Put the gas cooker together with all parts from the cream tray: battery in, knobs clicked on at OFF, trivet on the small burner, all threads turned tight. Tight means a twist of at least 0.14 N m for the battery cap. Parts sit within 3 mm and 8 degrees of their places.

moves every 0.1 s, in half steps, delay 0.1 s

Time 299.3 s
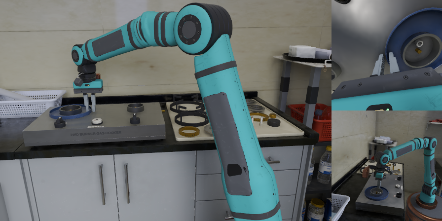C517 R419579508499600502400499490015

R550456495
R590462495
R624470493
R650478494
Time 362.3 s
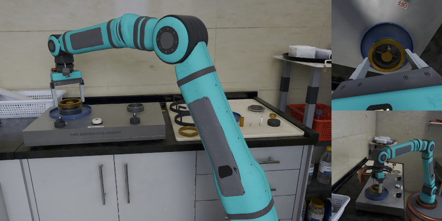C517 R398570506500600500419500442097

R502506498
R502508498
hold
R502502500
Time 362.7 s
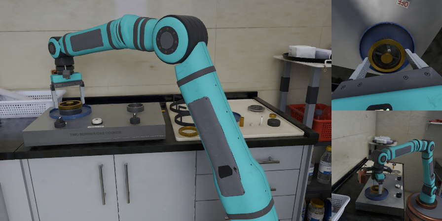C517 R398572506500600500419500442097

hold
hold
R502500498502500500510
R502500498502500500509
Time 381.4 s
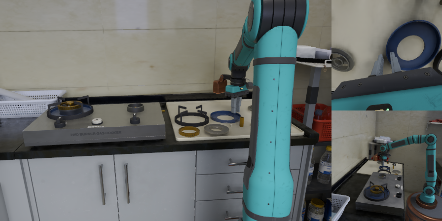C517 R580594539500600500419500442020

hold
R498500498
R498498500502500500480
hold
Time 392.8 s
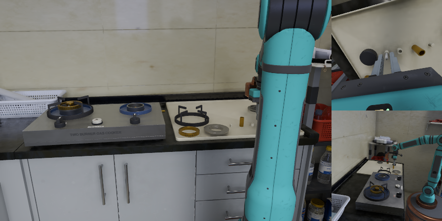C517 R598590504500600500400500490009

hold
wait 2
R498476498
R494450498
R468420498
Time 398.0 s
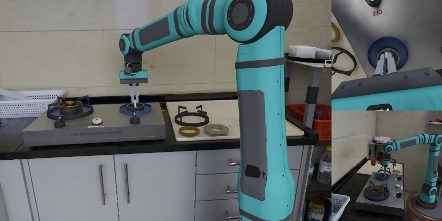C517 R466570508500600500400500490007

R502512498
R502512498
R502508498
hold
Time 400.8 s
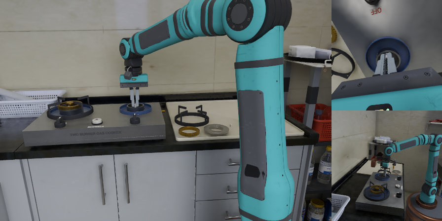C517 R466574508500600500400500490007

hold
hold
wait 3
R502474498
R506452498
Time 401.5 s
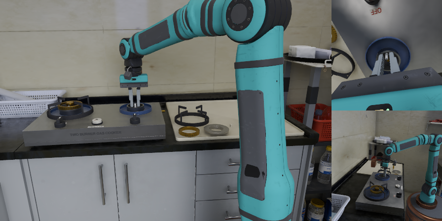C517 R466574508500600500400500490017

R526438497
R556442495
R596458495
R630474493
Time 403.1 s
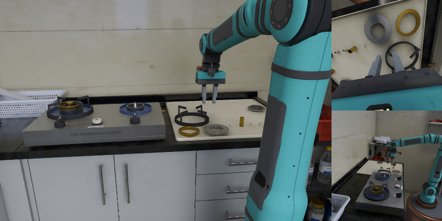C517 R546572504499600500400499490031

R638534491
R618532492
R588528493
R560522497
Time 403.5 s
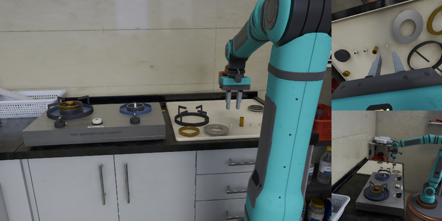C517 R571578502499600500400499490031

R534512498
hold
hold
R500500498
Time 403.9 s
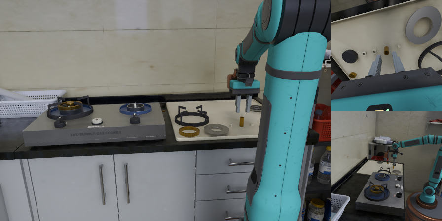C517 R577581502499600500400499490031

hold
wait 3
R498498498
hold
R498498498
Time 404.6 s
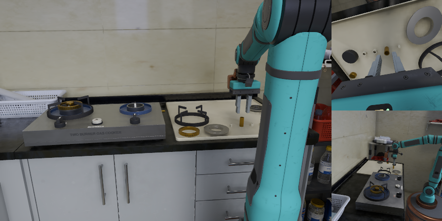C517 R577581502500600500400500490031

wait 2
R500514498
R500530498
R500542500
R500542500
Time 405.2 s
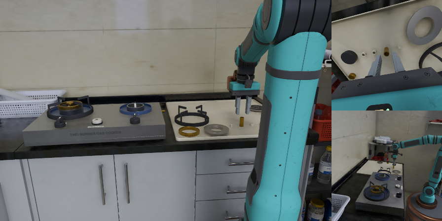C517 R577583502500600500400500490031

R500532498
R500520498
R500508498
hold
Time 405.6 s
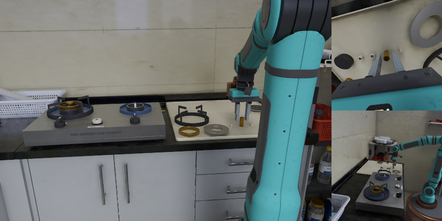C517 R577590502500600500400500490031

hold
R500498498502500500477
hold
hold
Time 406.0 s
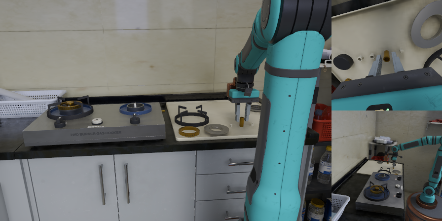C517 R577590502500600500400500490018

hold
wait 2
R500476498
R496454498
R474422501
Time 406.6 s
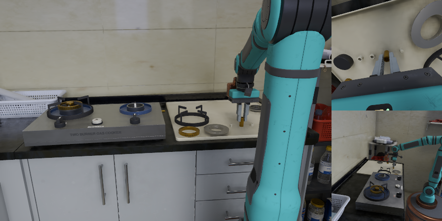C517 R577588502500600501400500490016

R444406503
R408406507
R378418508
R360434511
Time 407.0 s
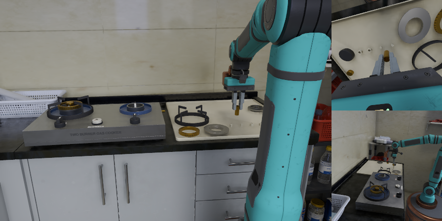C517 R567574503500600501400500490016

R350446512
R346458512
R344464512
R342470512
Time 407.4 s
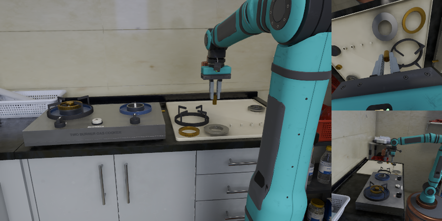C517 R545566505501600501400501490016

R342476512
R340480512
R340482512
R340486512
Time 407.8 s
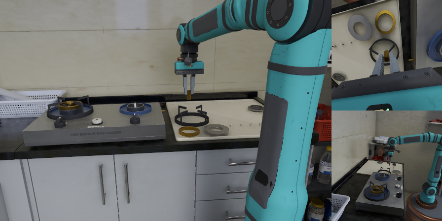C517 R515561508501600501400501490016

R340490512
R341494514
R343500514
R356506512
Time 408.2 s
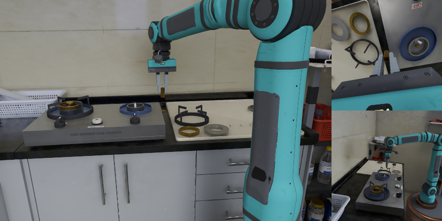C517 R488559510501600501400501490016

R376512511
R408520507
R440528505
R470534502
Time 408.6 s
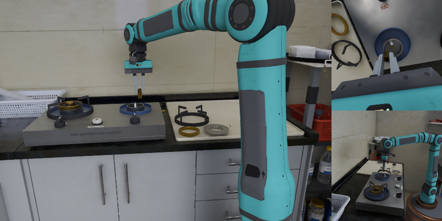C517 R469561512500600501400501490016

R488534501
R498524498
hold
hold
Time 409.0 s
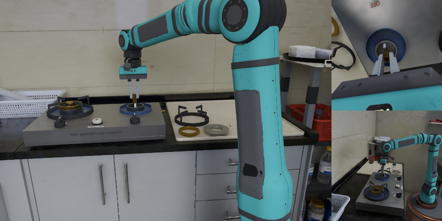C517 R465567513500600501400500490016

hold
R504498500
hold
hold
hold
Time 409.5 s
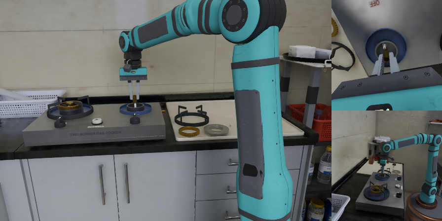C517 R465568513500600501400500490016

R504496500
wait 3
R502498498
R502502498
R502506496
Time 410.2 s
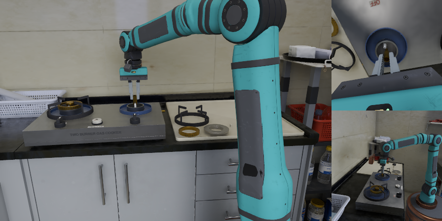C517 R465568513500600501400500490016

R502508498
R502510498
R502510498
R502510498
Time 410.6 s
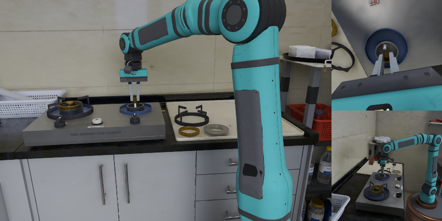C517 R465570513500600501400500490016

R502510498
R502510498
R504510498
R504510498
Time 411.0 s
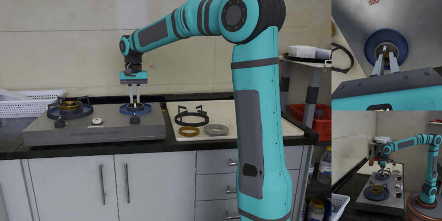C517 R465572513500600501400500490016

R502508500
R502508500
hold
R502502498
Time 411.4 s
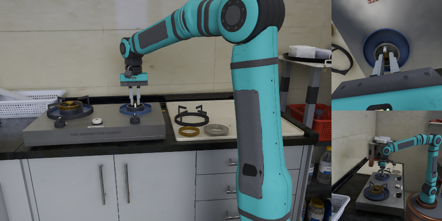C517 R465574513500600501400500490016

hold
hold
R502500498498500500510
R502500498498500500509
hold
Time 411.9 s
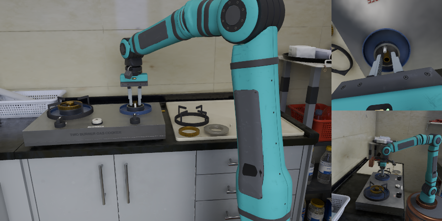C517 R465574513500600500400500490025

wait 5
R502496498
hold
hold
R500476498
R502456498
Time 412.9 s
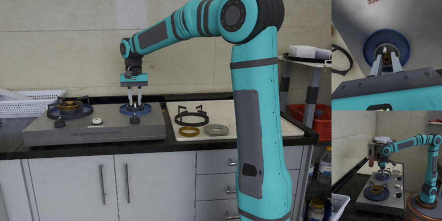C517 R465573513500600500400500490025

R512444499502498500500
R528448505502496500500
R563460517500490500500
R600472529500486500500
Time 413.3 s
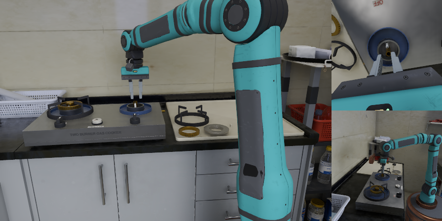C517 R469565514500600501401500488025

R632484537500480500500
R648494542500478500540
R657500544500476500540
R659506546500476498540
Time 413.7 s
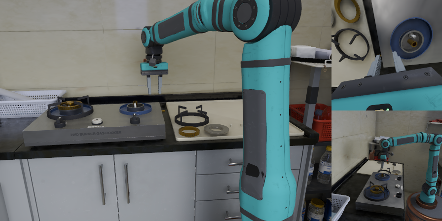C517 R493564521499600500403499476055

R661508546502476498540
R661510546502476498522
R661512546502476498500
R659514546500474498500
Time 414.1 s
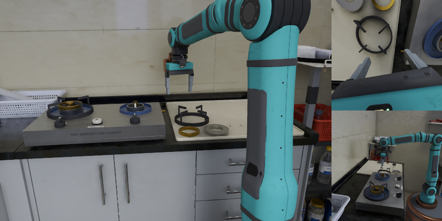C517 R520565529499600500407500462095

R659516546500474498500
R659518546500476498500
R659520546502476498500
R659520546502476498500
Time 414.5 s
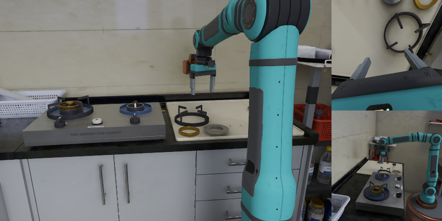C517 R543568536500600500413500450095

R659522544502476498500
R659524544500476498500
R657528546500476498500
R657530546500476498500
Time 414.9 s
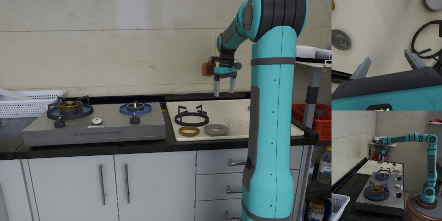C517 R570572544500600500421500438095

R655534546500476498500
R651536544500476498500
R636538541500478498500
R616540534502482498500
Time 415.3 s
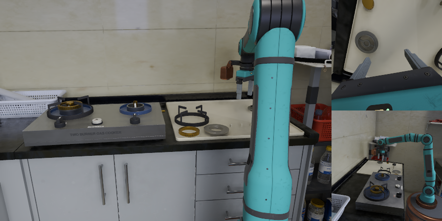C517 R599579553499600500432500427095

R583538524502488498500
R553534513500492498500
R526522507
hold
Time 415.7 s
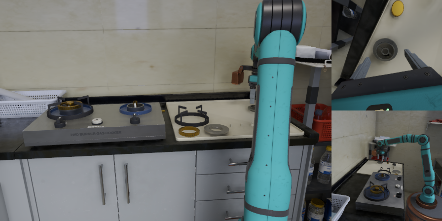C517 R610585556500600500436500423095

hold
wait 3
R496498498
R494496498
hold
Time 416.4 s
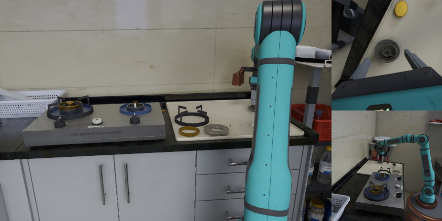C517 R611586556500600500436500423095

hold
R498498498
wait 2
R498512498
R498528498
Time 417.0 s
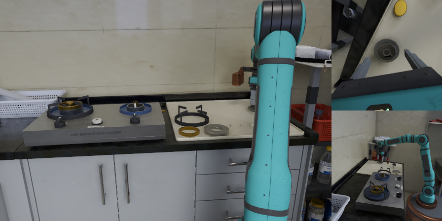C517 R610586556500600500436500423095

R498542498
R500544498
R500532498
R500518498
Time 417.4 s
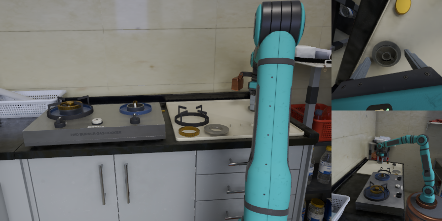C517 R610593556500600500436500423095

R498506498
hold
hold
R498498498502500500475
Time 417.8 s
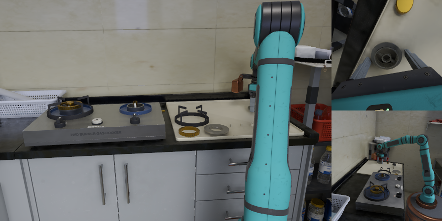C517 R610595556500600500436500423095

hold
hold
R500498498500500500500
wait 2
R496474498
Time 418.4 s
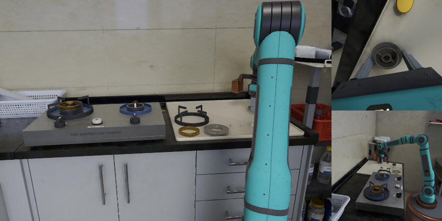C517 R610595556500600500436500423081

R486450495
R453422484
R416408472
R382408462500498500500
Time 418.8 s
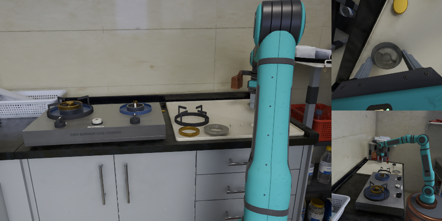C517 R608589555500600500436500423081

R362420457
R351434454
R345444452
R341450450
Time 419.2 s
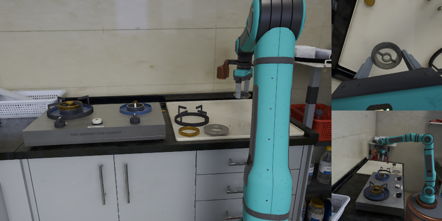C517 R586575549501600501437501422081

R339456450
R339460450500498502500
R339464450
R339468450
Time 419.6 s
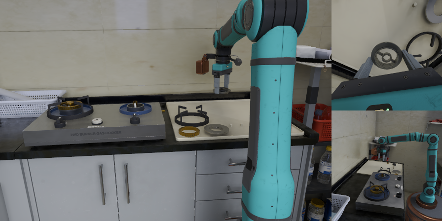C517 R556566540501600501437501422081

R337470450
R337474450
R337478448
R337482448498498502500
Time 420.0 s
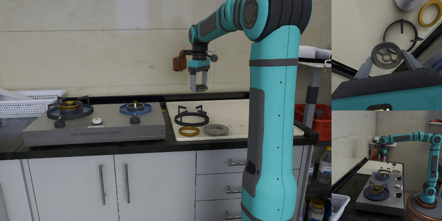C517 R532562533501600501438501422081

R337484448
R335488451
R335494451
R337502450
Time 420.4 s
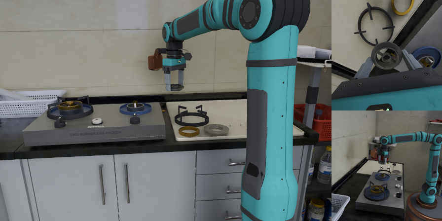C517 R501559523501600500438501421081

R341508450500498502500
R355520456
R376530460
R412538473
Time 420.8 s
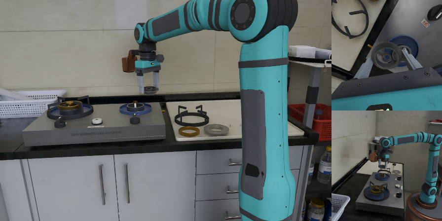C517 R474561515501600501439501421081

R447538483
R476526491
R492512496
hold
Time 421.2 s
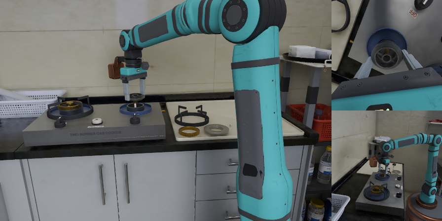C517 R465567513500600500439500421081

hold
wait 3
R506496500
hold
hold
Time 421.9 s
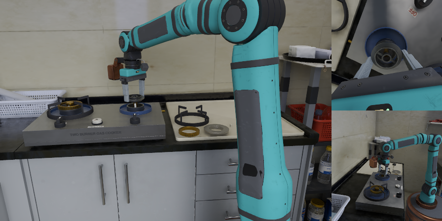C517 R465568513500600500439500421081

hold
hold
R502500498
R502504498500502500500
R502508498
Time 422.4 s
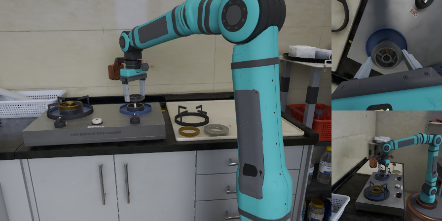C517 R465568513500600500439500421081

R502510498
R502510498500502500500
R502510498
R502510500
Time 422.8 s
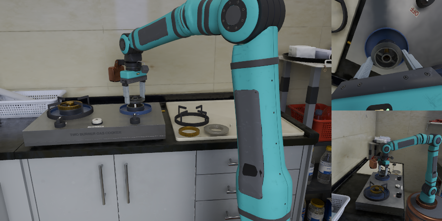C517 R465570513500600500438500422081

R502510500
R502510498
R502510498
R502508498
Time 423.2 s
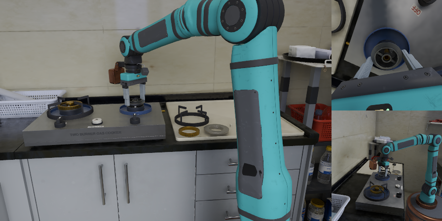C517 R465572513500600500438500422081

R502508498
R502508498
R502510498
R502508500
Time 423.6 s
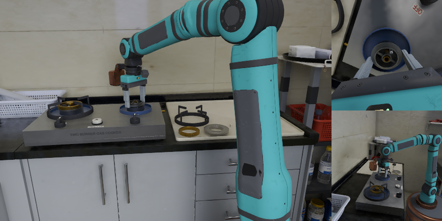C517 R465575513500600500438500422081

hold
hold
R502500498500500500510
R502500498500500500508
hold
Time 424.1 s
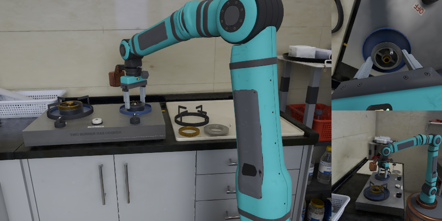C517 R465575513500600500438500422091

hold
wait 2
R502476498
R506454500
R530434502500496500500
